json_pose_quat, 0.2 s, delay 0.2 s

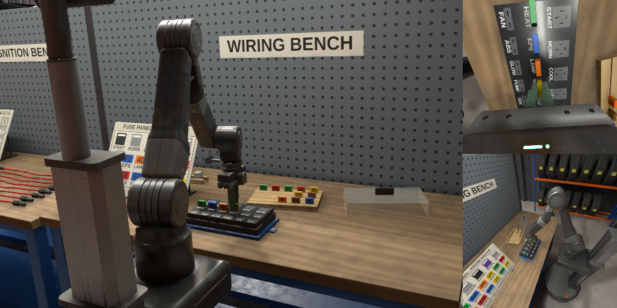R 474 26 74, 0 0 -100, 100 0 0, 8. Base. Camera -799 -688 659, 84 47 -27, 47 -88 -6
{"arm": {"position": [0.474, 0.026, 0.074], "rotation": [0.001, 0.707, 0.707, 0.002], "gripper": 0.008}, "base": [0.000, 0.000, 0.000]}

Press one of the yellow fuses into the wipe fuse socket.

{"arm": {"position": [0.473, 0.026, 0.059], "rotation": [0.001, 0.707, 0.708, 0.002], "gripper": 0.000}}
